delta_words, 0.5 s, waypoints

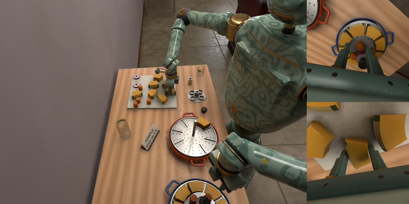R 53 828 826, 0 100 1, 20 -1 98, 46. L 172 640 213, 0 100 0, 32 0 -95, 36. Base. Camera 867, -5 75 67, 100 7 0

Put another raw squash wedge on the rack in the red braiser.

R right 1 up 38 near 19 tipaway 0 close 4 L right 0 tipleft 1 B500500500
